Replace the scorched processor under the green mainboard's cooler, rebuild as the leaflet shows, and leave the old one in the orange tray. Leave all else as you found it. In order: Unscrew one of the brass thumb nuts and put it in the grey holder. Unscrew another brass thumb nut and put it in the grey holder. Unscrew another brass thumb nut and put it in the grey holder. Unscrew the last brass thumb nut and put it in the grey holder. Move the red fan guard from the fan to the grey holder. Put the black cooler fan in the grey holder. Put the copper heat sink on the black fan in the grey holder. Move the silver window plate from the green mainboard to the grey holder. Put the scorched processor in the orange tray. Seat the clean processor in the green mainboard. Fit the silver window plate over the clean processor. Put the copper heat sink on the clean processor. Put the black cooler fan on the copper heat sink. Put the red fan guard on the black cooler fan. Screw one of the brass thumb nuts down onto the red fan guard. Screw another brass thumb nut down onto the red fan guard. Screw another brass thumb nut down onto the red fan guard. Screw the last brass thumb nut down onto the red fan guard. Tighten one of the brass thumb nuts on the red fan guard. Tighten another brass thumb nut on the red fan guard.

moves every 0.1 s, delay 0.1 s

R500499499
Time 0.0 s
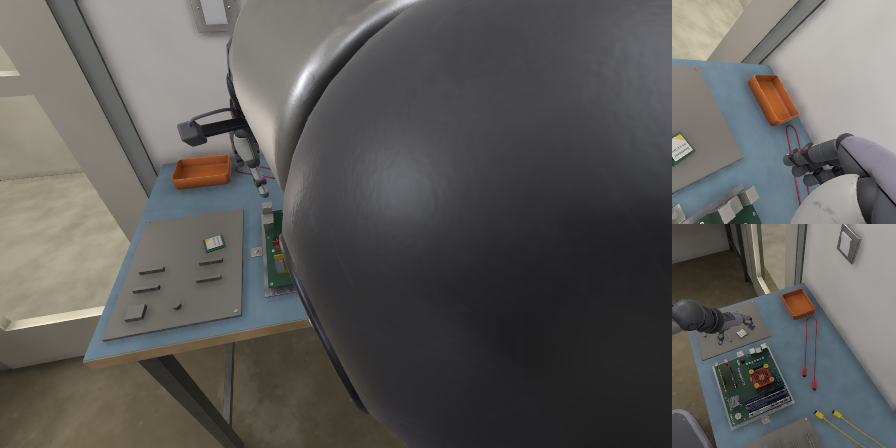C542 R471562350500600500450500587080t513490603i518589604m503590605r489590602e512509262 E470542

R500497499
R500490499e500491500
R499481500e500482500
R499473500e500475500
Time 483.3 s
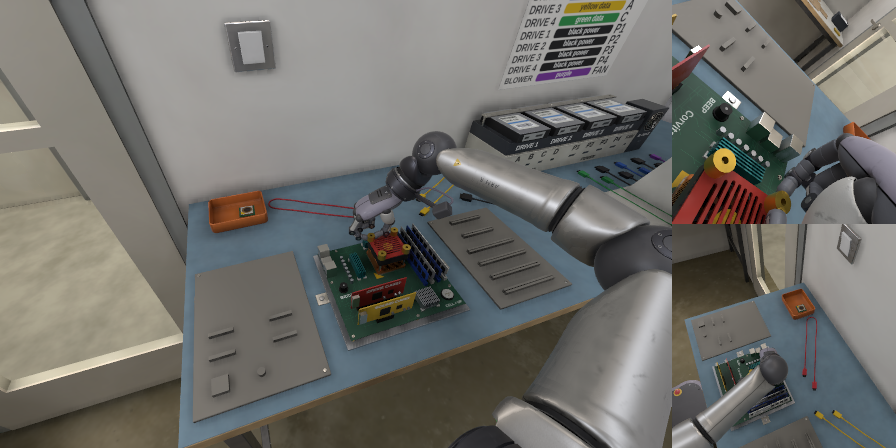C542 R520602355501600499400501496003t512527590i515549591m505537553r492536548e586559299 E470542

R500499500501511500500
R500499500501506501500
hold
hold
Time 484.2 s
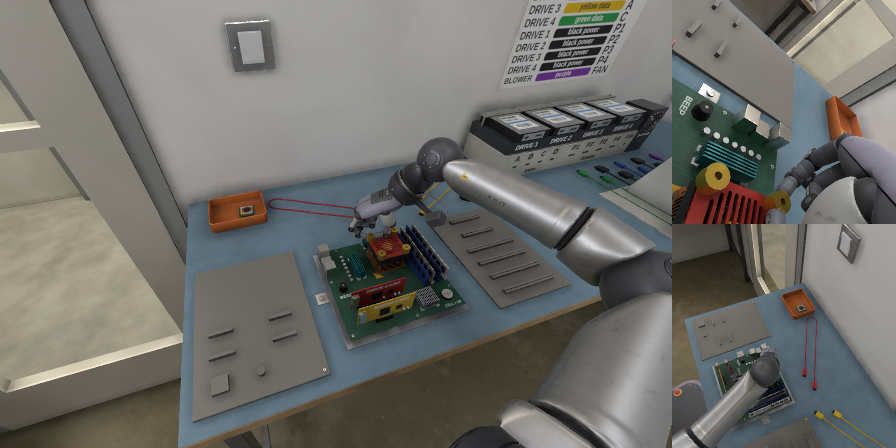C542 R520602356500600500401500513004t512527590i515549592m505537553r491536547e588565297 E470542

R500500500t500496501i499504500
R500498500t500495500i499507500m500499502r500499502
R500491500t501498500m500500505r500499504
R499483499t502499500m500499506r500499504
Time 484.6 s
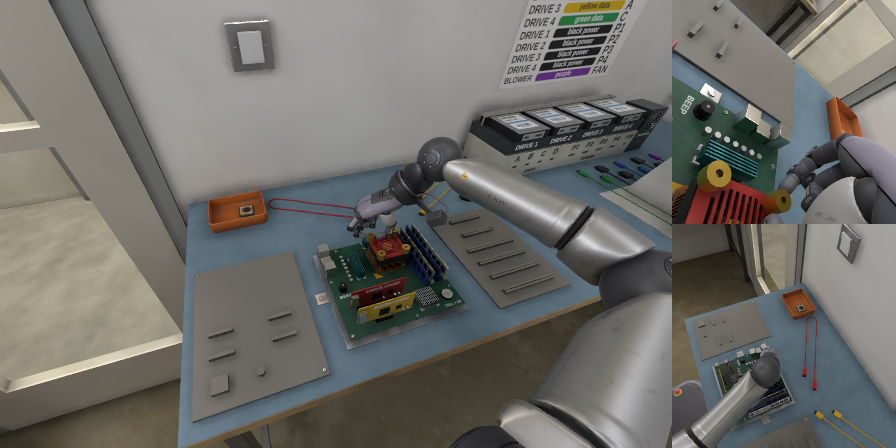C542 R520602356500600500401500513011t512522591i515554592m505537553r491536547e588565297 E470542

R499481498m500500505r501499505
R499485497500497500500t501500500m500500504r501499504
R500491498500493500500m500500503r500499504e498500502
R500495498500490499500
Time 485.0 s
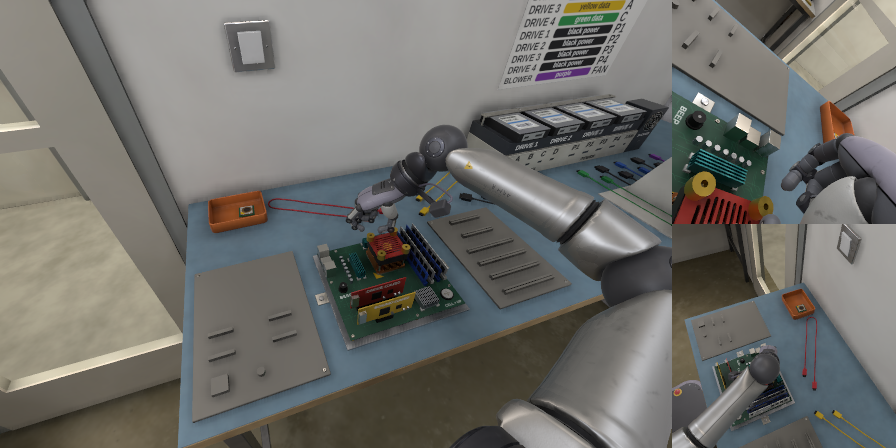C542 R520597355500600500401500512013t514521591i514557592m505537560r492535553e588563298 E470542

R500498498500488499500
R500498497500487500500m500500501
R500499497500486500500
R500499497500485500500
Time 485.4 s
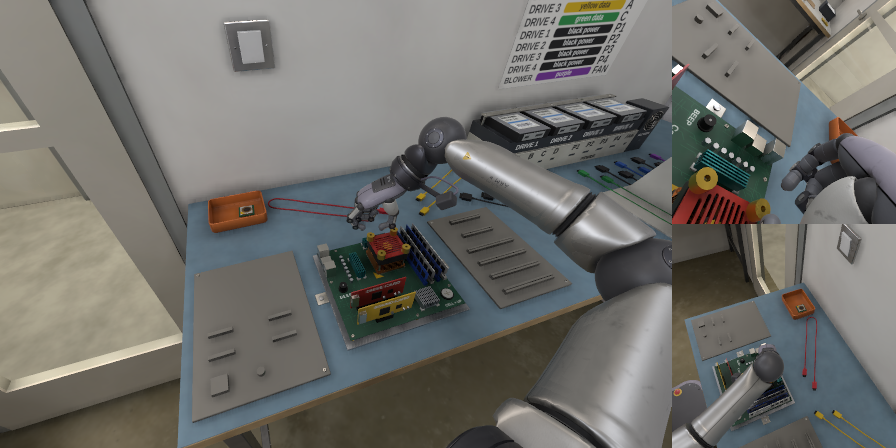C542 R520596355501600500400501498013t514521591i514558592m505536562r491534555e586562299 E470542

R500500496500479500500
R501500494500470500500
R502499491500457500500
R502499489500446500500
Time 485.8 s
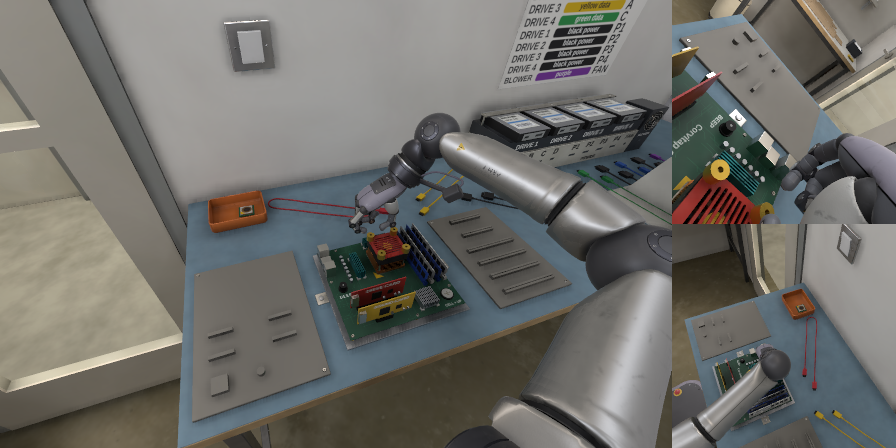C542 R521596353501600500404500473013t514521591i514558592m505536562r491534555e583558302 E470542

R502499488500439500500
R502500487500436500500
R502499487499436500500
R503499487499436500500
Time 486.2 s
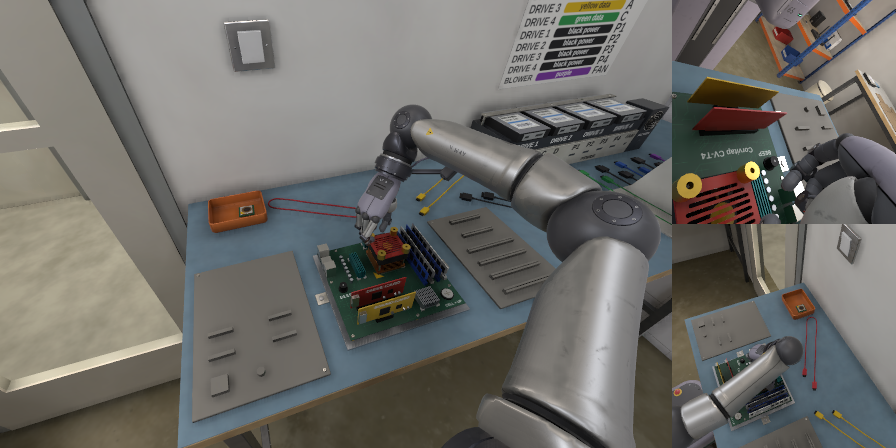C542 R522596350500600501444501417013t514521591i514558592m505536562r491534555e572553309 E470542

R503499488499439500500e476487507
R503499488500444500500e480479501
R502499490500455499500e485478497
R501499492500467499500e490482496
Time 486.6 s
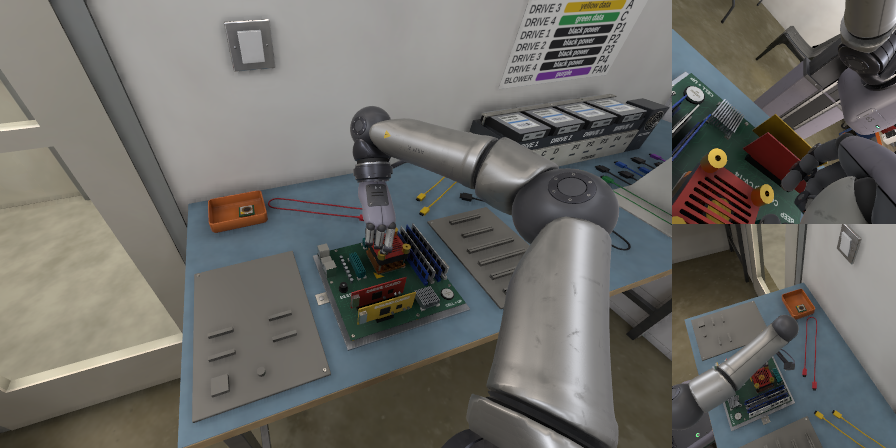C542 R523596345500600500517500401013t514521591i514558592m505536562r491534555e562548312 E470542

R501499495500477500500e494489497
R501500497500483500500e496492497
R500500498500486500500
R500500497500487500500e495490496
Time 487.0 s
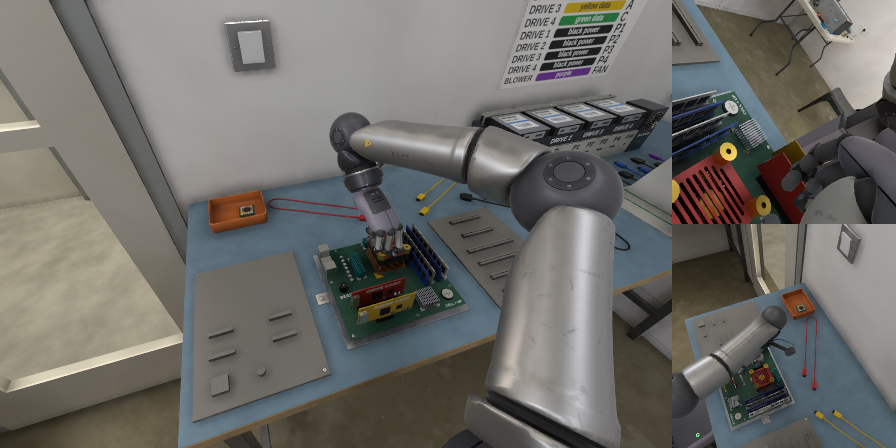C542 R524596344500600500549500413013t514521591i514558592m505536562r491534555e560543311 E470542

R500500497500488500500e494487495
R500501497500489500500e493485494
R500506497500493500500
R500511497500496500500e496495499
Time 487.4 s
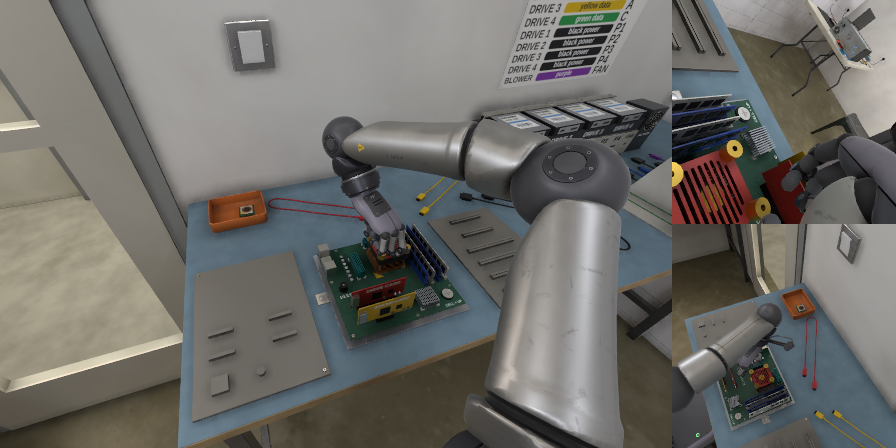C542 R524596343500600500562500422013t514521591i514558592m505536562r491534555e558539309 E470542

R500515498e496498500
R499515499e495498500
R499510499e496499501
hold
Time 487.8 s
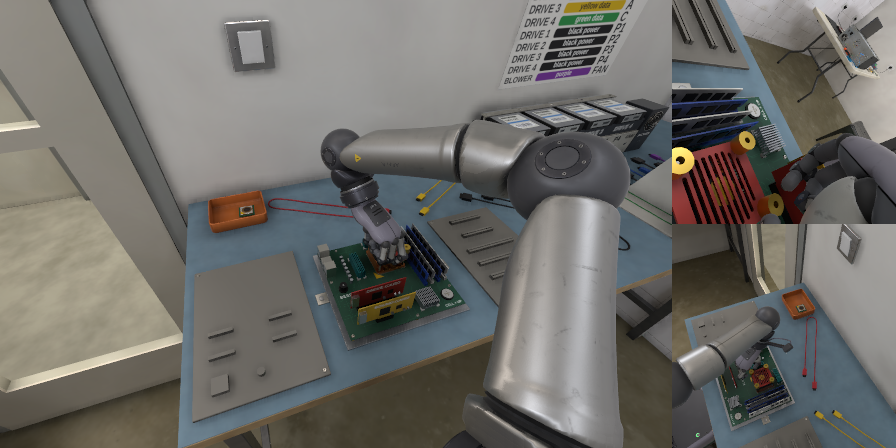C542 R524601342500600500565499424013t514521591i514558592m505536562r491534555e556537309 E470542

hold
hold
Rt501504500i501496500
Rt501505500i501495500
Ri501495500
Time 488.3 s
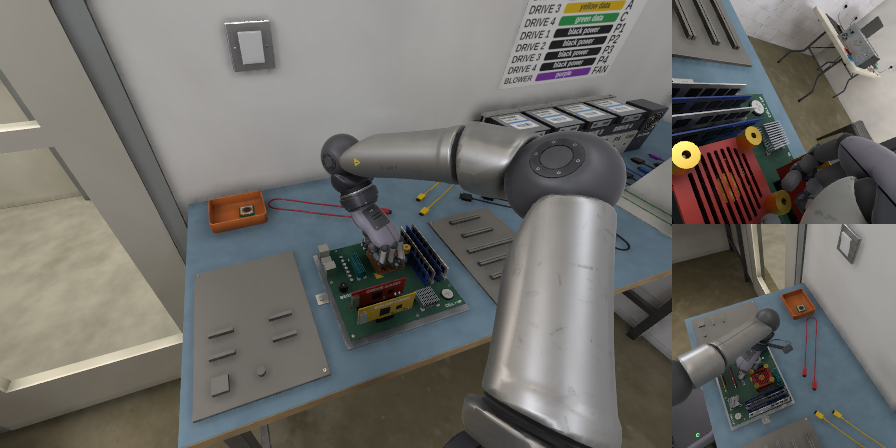C542 R524602342500600500565499424012t514522591i514557592m505536562r491534555e555537309 E470542

Ri500495500
Rt499497500i500495500
Ri500495500
Rt500500499i500498499
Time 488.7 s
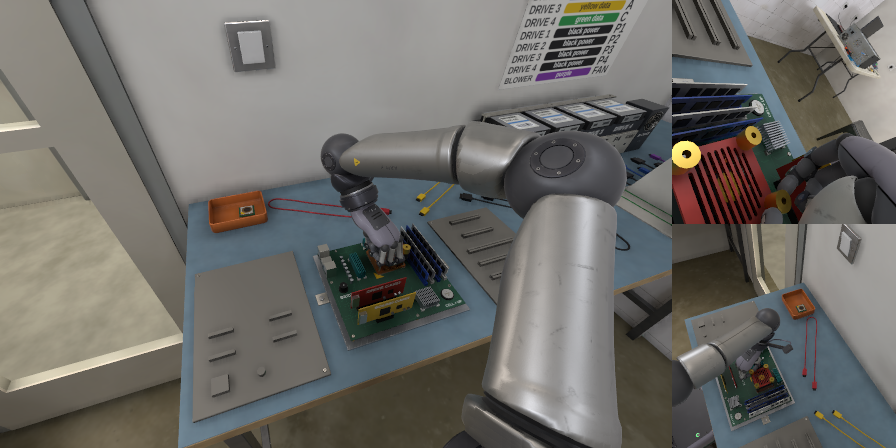C542 R524602342500600500565500424006t514525591i515551592m505536562r491534555e555537309 E470542

Rt501507497i501494496m500500498r500500498
Rt501513495i502490493m500500497
Rt501511495i502489493r500500498
R499499500500502500500t501506498i502493496m500500497r500500498
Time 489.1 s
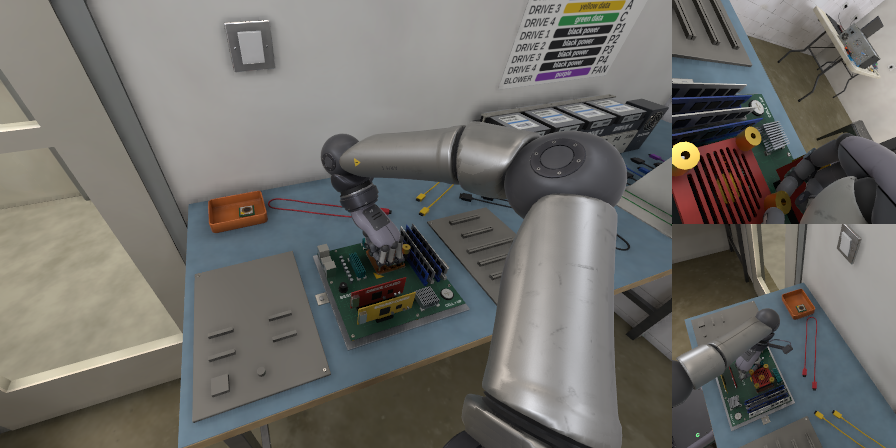C542 R524602342500600500565500424004t514526590i515549591m505536561r491534554e555537309 E470542

R499499500500508500500t501504499i501495497r500500498
R499500500501517500500i501494496m500500497r500500498
R499500500501529500500t501506497i501492495r500500498
R499500500500539500500t501504498i501494497m500500497r500500498
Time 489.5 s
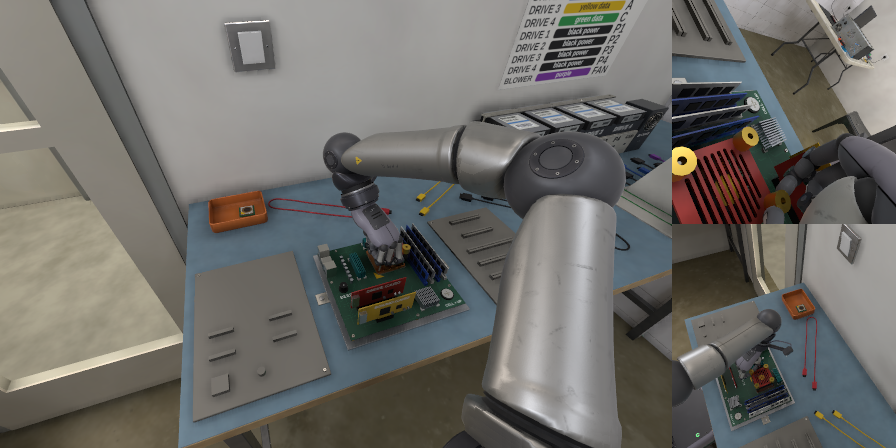C542 R524602342500600500558500418004t515526590i516549591m505536557r491534551e556538309 E470542

R499499501500551500500t501506497i501492496r500501498
R499499501500560500500t501507496i501491495m500500498r500501498
R499499501500560500500t501509496i502490494m500501498r500501498
R499499501500555500500t501510495i503488493e538518489
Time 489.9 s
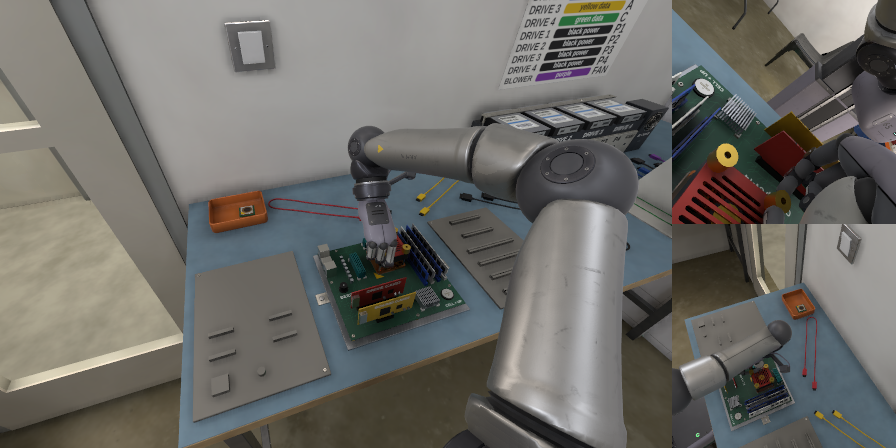C542 R524602343500600500505500400003t515527589i515549591m505536555r491535549e560539309 E470542

R500499501500549500500t501511495i502487492r500501499e544528488
R500499501500545500500r500501499e546536487
R500499500500542500500t501513494i503485492e542539486
R500500500500539500500e538541484
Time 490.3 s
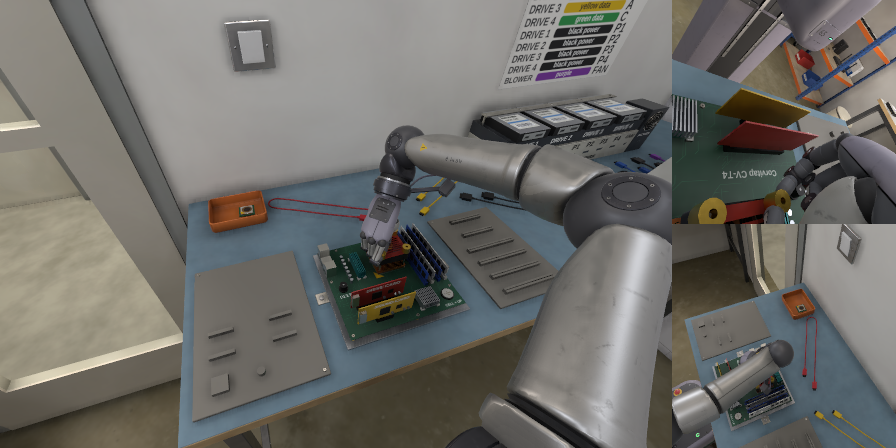C542 R523602343501600500444500417004t514527590i517549592m505537553r491536547e574547305 E470542

R500500500500536501500e532543485
R500500500500534500500
R500500500500530500500
R500500500501527500500t502512494i503487492
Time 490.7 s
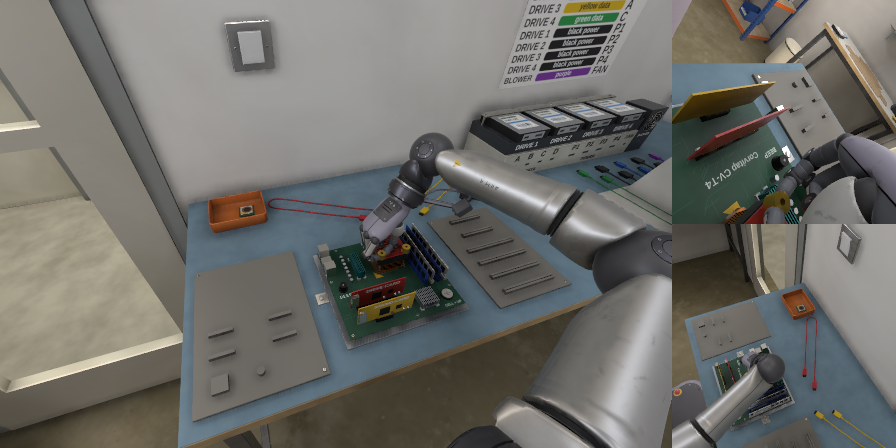C542 R523602343500600500413500450004t514527590i515549592m505537553r491536547e586561299 E470542

R500500500501523500500t502514493i503486491
R500500500500518500500
R500500500500511500500t502512494i503487492
R500500500500505500500t502514494i503485491
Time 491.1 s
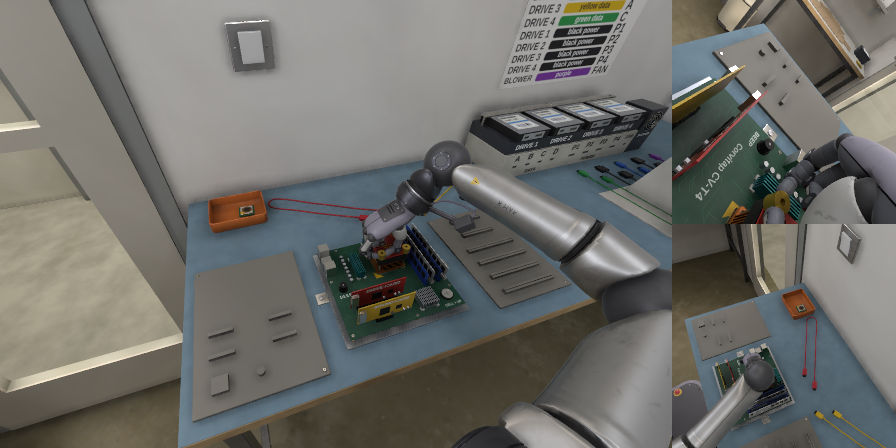C542 R523602344500600500402500478004t514527590i515549592m505537553r491536547e591571295 E470542

hold
Rt502514493
hold
Rt501510495i502488493
R500499499t500504499i500496498
R500498499500498500500t500499500i500501500
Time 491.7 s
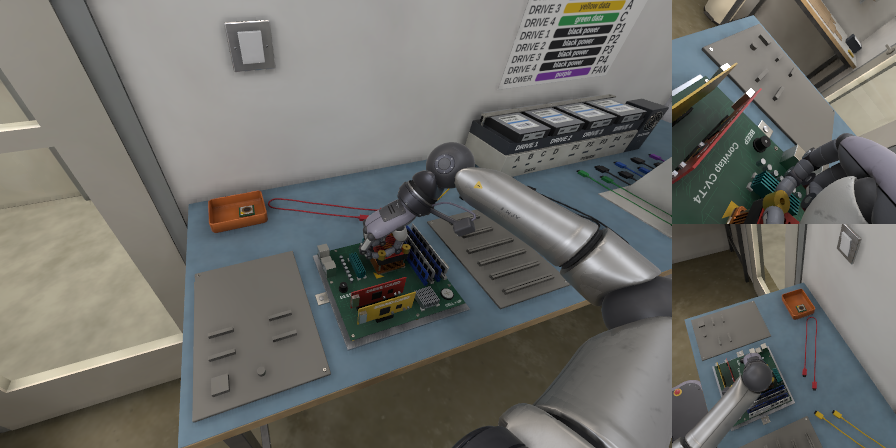C542 R523602344500600500402500483004t514527590i515549592m505537553r491536547e591572295 E470542

R500498500500492500500t500498500i500502500
R499499499500483500500t500496500i500503500e492484510
R499499499500471499500t500495500i500504500
R498500498500460499500t500498500i499505499m500499504r500499504
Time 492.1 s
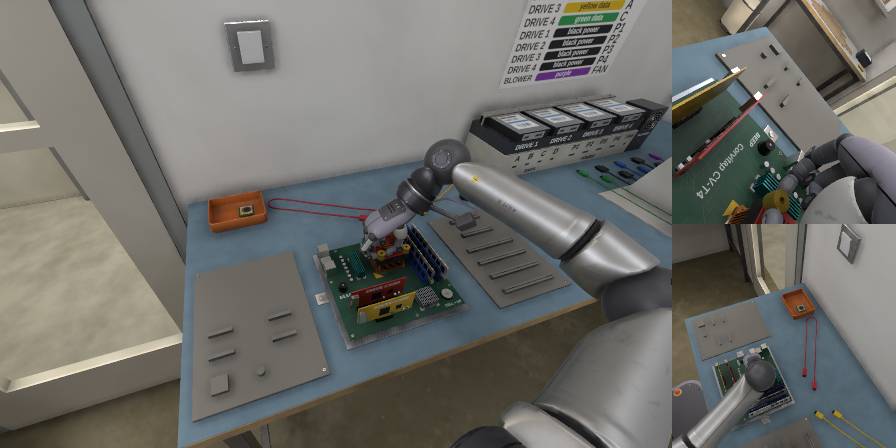C542 R524602344500600500405500470008t514524590i515552593m505537553r491536547e590570296 E470542

R498499499500450500500m500500505
R498499498500443500500i499501499m500500505r500499504
R498499498499445500500m500500505r500499504
R498499498499451500500m500500504r500499504
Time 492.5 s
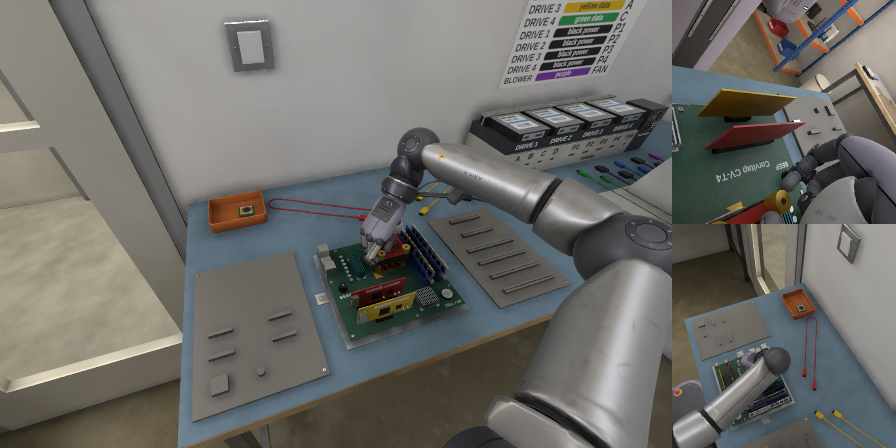C542 R524602343501600500439501420011t514523590i514556592m505537558r491535551e580558304 E470542

R499499498500463500500m500500503
R500499499500475500500
R500499499500486500500r500500501
hold
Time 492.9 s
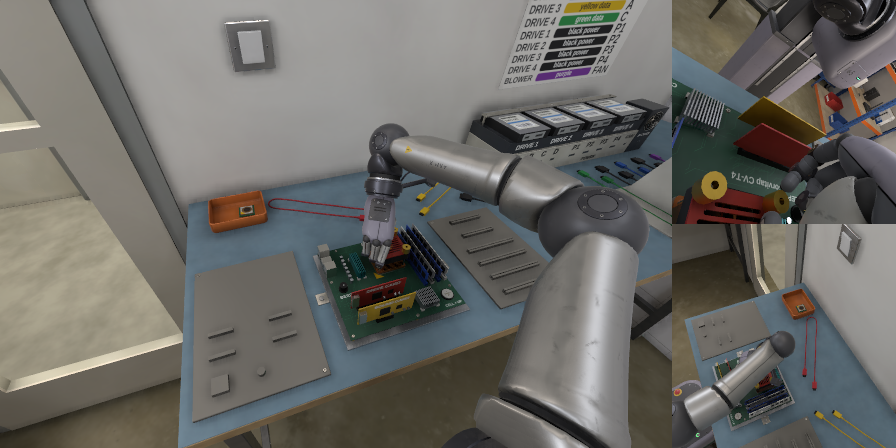C542 R523602343500600500479500402011t514523590i514556592m505537562r491534555e571553309 E470542

hold
hold
R500500499t500504500i500496500
R500501499501501500500t500505500i500495500
Ri500495500
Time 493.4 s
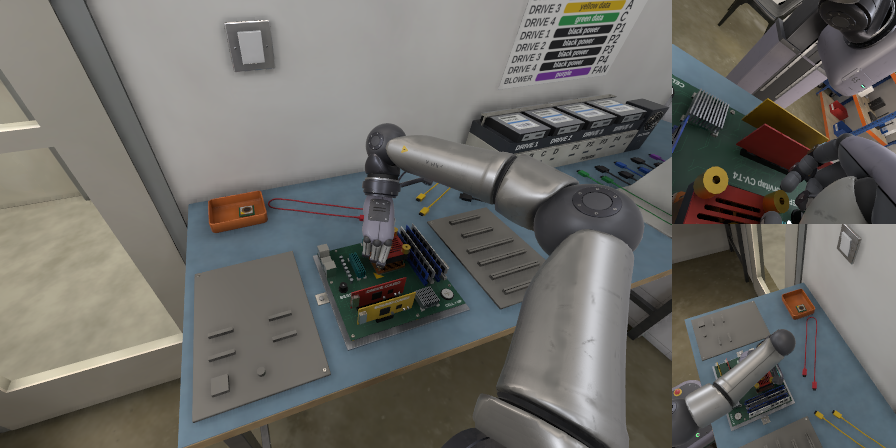C542 R523602343500600500482500402010t514523590i514555592m505537562r491534555e570552310 E470542

Rt500499500i500495500
Rt500497500i501495500
R499500499500502500500t501503498i501496497r500500499
R499500499500508500500t501509496i502491494m500500497r500500497
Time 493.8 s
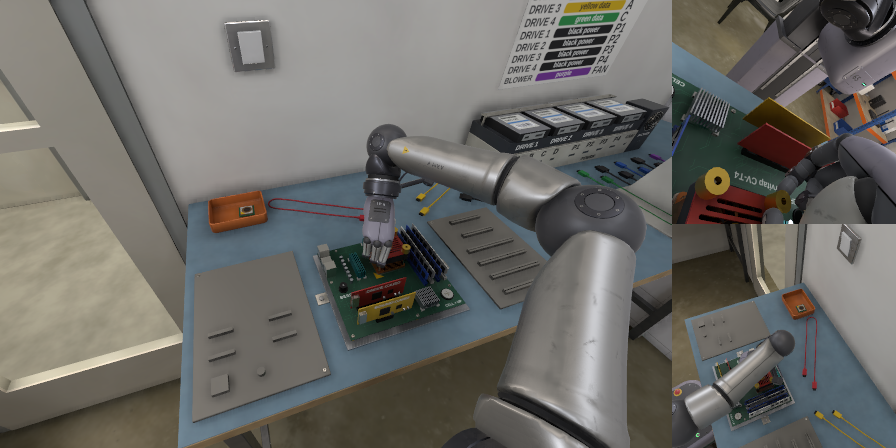C542 R523602343500600500481500402006t514525591i515550592m505537562r491534555e570552310 E470542

R500500500500516500500t501510496
R500499500500526500500t500505498i501494497
R500499500500533500500t501505498m500500497r500500498
R499499501500539500500t502506498r500500498
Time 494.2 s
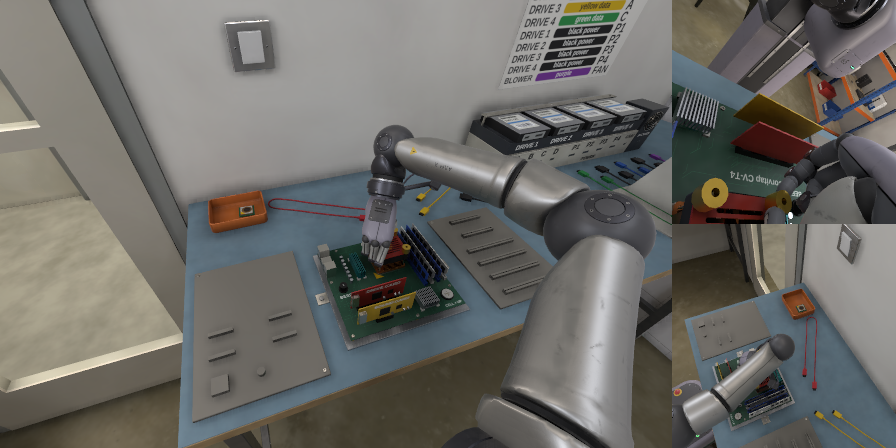C542 R523602343500600500465500406004t514527590i515549591m505537559r491534552e573554308 E470542

R499499501500541500500t502507497i501492496m500500497r500500498
R500499501500541501500t502509496i501491495m500500497r500501498
R500499501500539501500t502510495i502490494r500501498
R500499501500537500500t503511494i503489493m500500498r500501498
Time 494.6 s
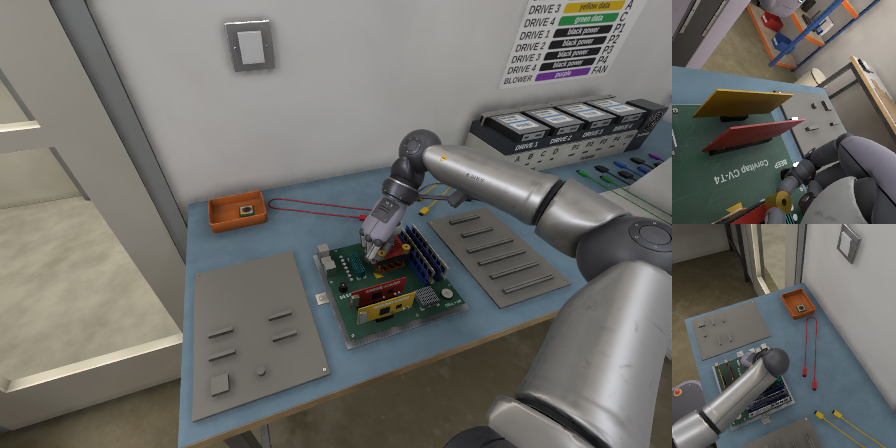C542 R523602343501600500425500434004t513527590i515549591m505537556r491534550e582559302 E470542

R500499501500535500500m500501498r500501498
R500499501501533500500t504514493i503486492
R500499501501531500500r500501499
R500499501501527500500
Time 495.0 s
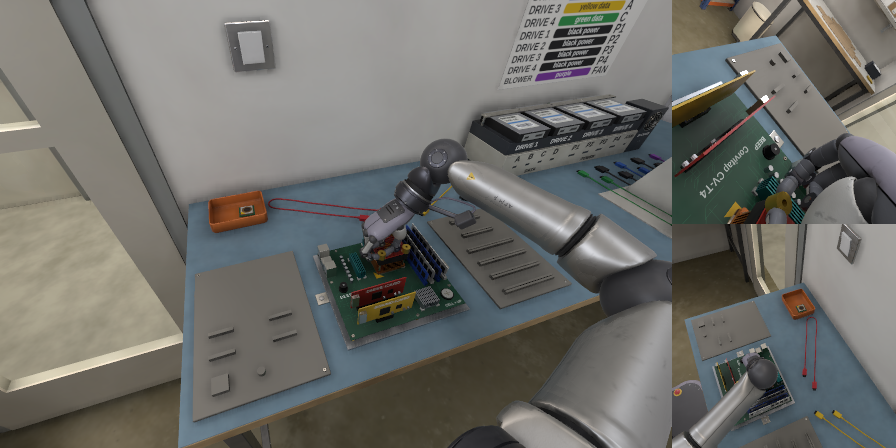C542 R524602343500600500404500472004t513527590i515549591m505538553r491536548e590569296 E470542

R500499501500524500500
R500499501500520500500
R500499501500517500500
R500499501500511500500
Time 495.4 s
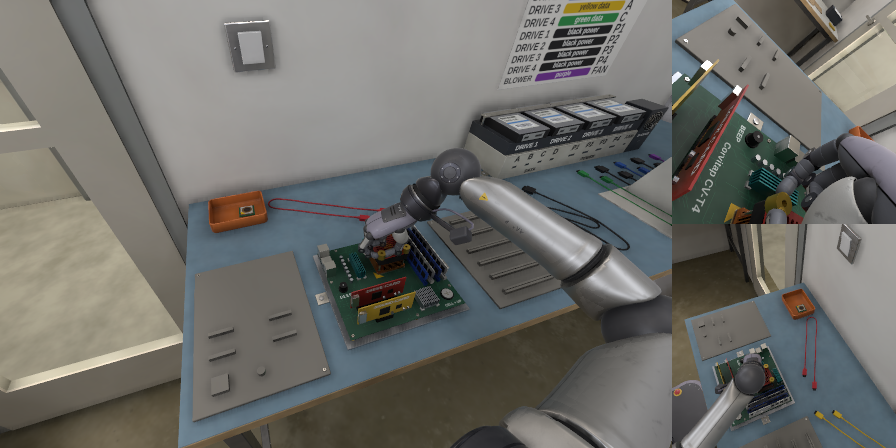C542 R524602344500600500400500502004t512527590i515549592m505538553r491536547e593578292 E470542

hold
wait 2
R499500500500500500500
hold
hold
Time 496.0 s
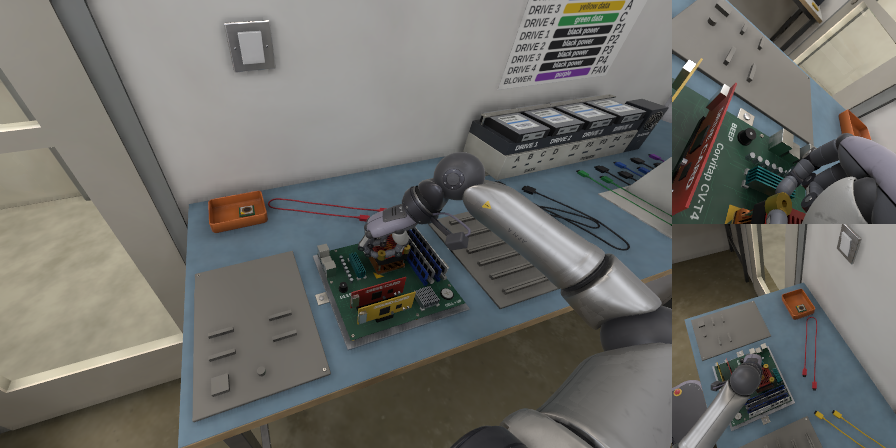C542 R523602343499600500401499512004t511527590i515549592m505538553r491536547e593581291 E470542

hold
R500500501t506513494i502488494
R500500501501500499500t503505498i501495498
Rt500499500i500501500
Rt499498500i499502500
R500500501500499500500t499497500i499504500
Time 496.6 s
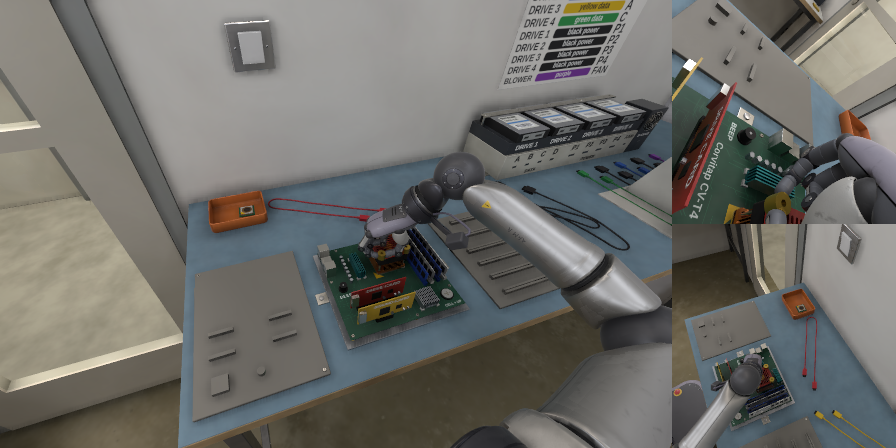C542 R524602344500600500401500511004t512526590i516549592m505538553r491536547e594581291 E470542

R500498500t499496500i499504500
R499490499500500500500t501496500i499507500m500499503r500499503e500491502
R499483499t502498500i499505500m500500505r500499504e500490501
R500482499t503499501m500500505r500499504e499489503
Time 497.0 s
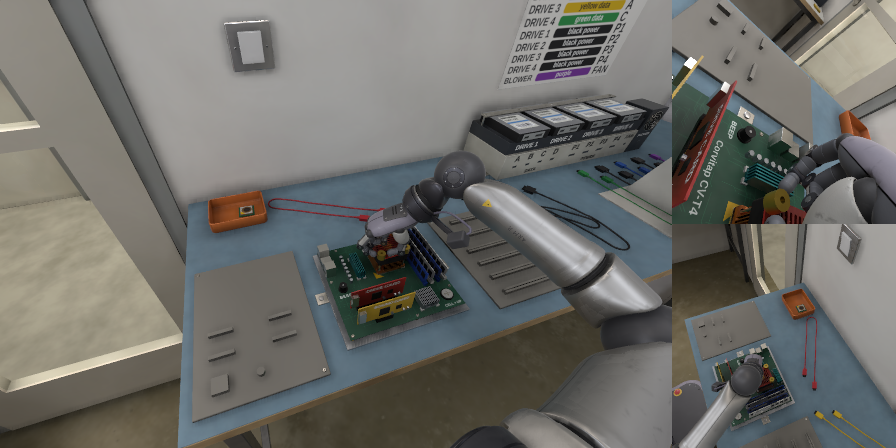C542 R524601344500600500401500511011t511522590i515555592m505538553r491536548e593580291 E470542

R501485500m500500505r500499504
R501491500500498499500t501500500m500499504r500499504
R501495500500497499500m500499504
R501498500500496500500
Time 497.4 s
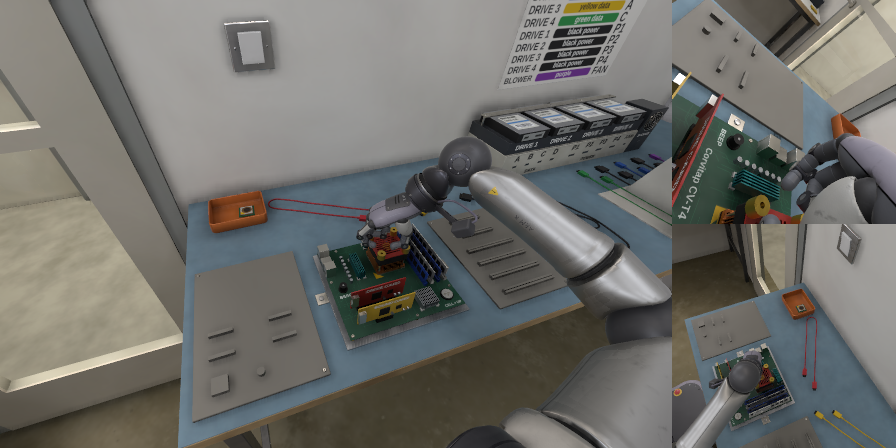C542 R524596344500600500401500511014t514521591i514558592m505537560r491535553e593577292 E470542

R501499500500496500500r500499501
R501499500500495500500
R502499500500494500500
R503499501500492500500
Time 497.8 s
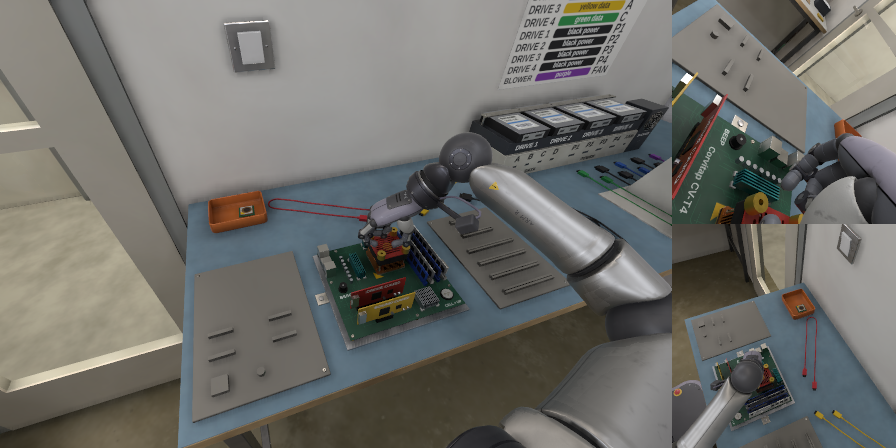C542 R525596344500600500400500505013t514521590i514558592m505536562r491534555e593576292 E470542

R505500502500489500500
R508500503500485500500
R510499503500481500500
R511499503500479500500
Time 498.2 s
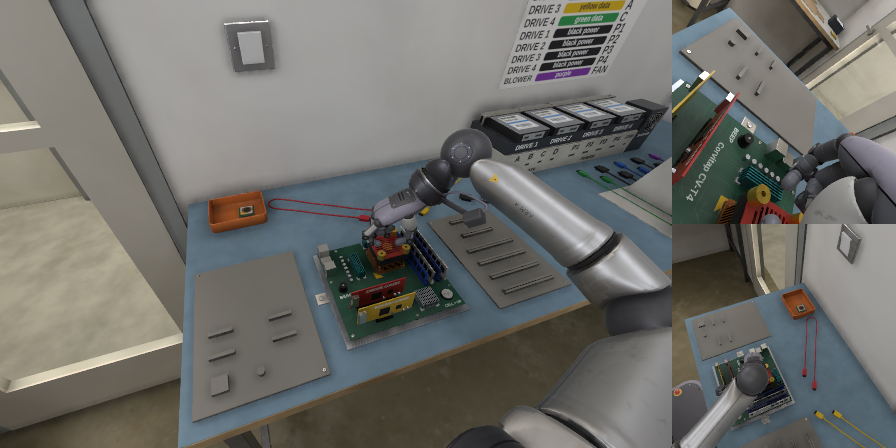C542 R527596345500600500400500493013t514521590i514558592m505536562r491533555e592574293 E470542

R512499503500478500500
R511500503500479499500
R511499503500480499500
R508499502500484499500
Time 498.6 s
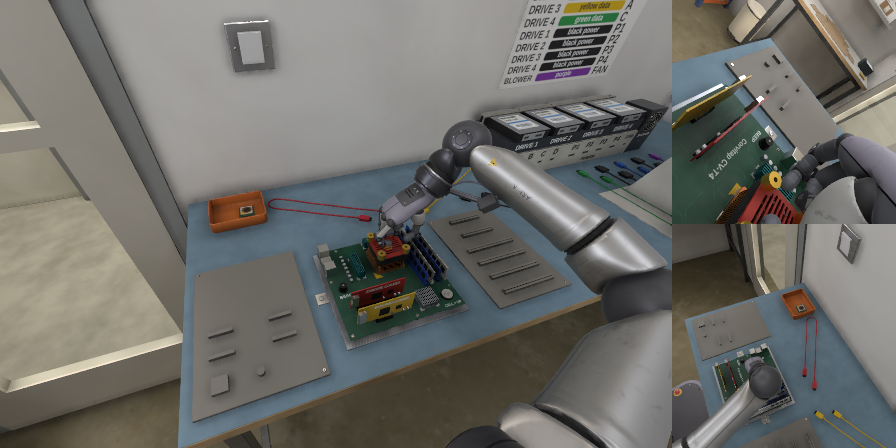C542 R531596346500600500406500467013t514521590i514558592m505536562r491533555e590569296 E470542

R506499501500489500500
R503500501500492500500
R502500500500494500500
R502500500500495499500
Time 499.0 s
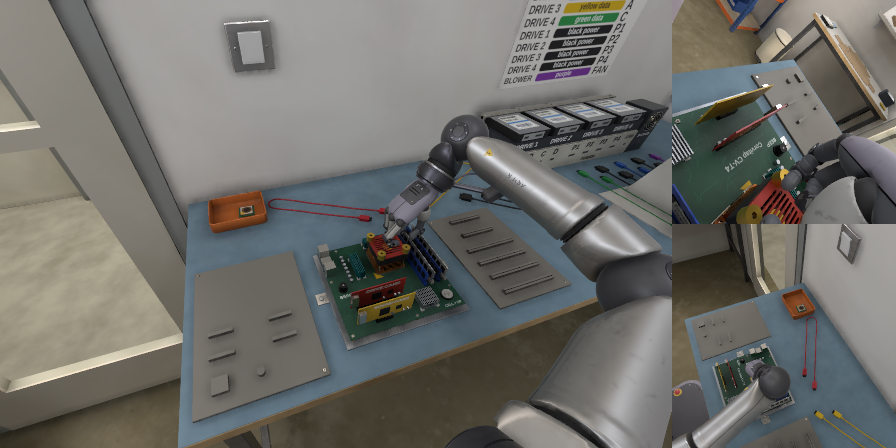C542 R534596347500600500412500452013t514521590i514558592m505536562r491533555e588566298 E470542

R501500500500496500500
R501500500500496500500
R501502500500497500500
R502507500
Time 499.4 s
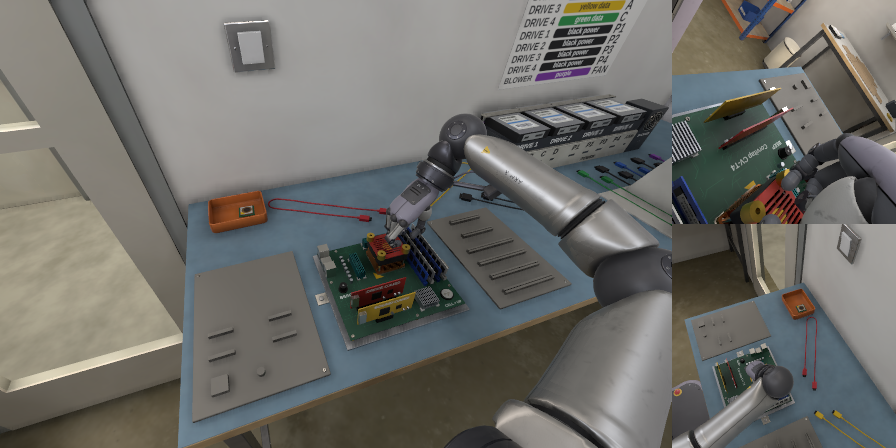C542 R535596347500600500415500447013t514521590i514558592m505536562r491533555e587565299 E470542

R501512500
R500515499500499500500
R500515499
R499510499
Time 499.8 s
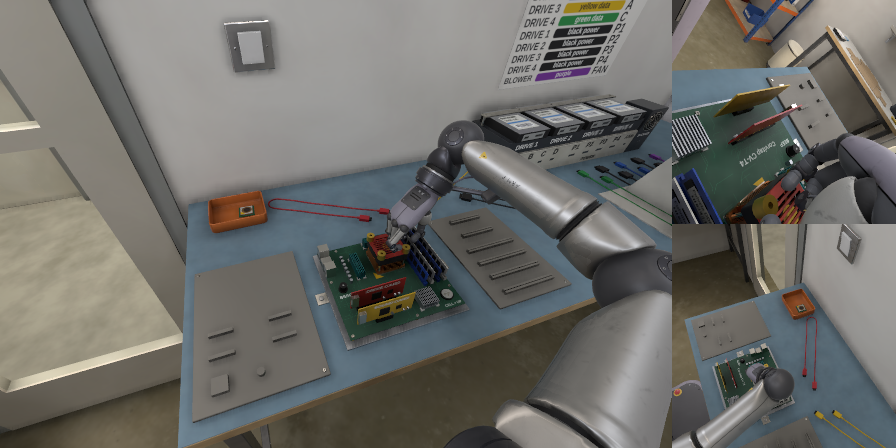C542 R535600347500600500416500445013t514521590i514558592m505536562r491533555e587566299 E470542

hold
hold
hold
Rt501504500i501495500
Rt501505500
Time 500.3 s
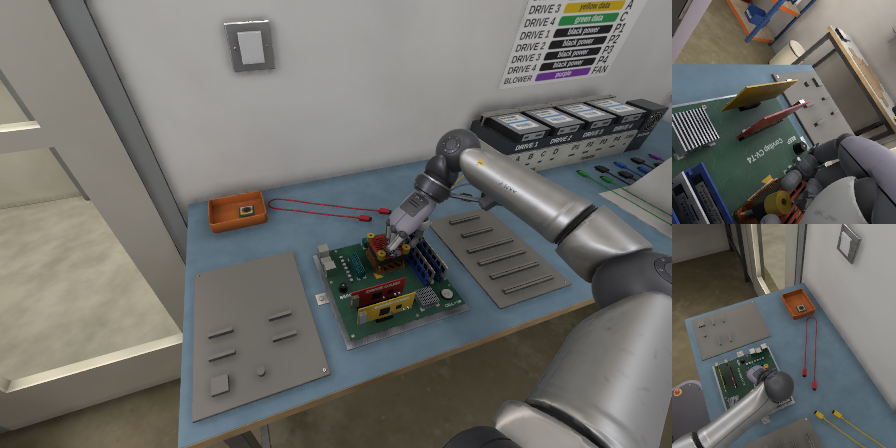C542 R535602347500600500417500445013t514521590i514558592m505536562r491533555e588566299 E470542

Ri501495500
Ri500495500
Rt500501500i500495500
Rt499496500i500495500
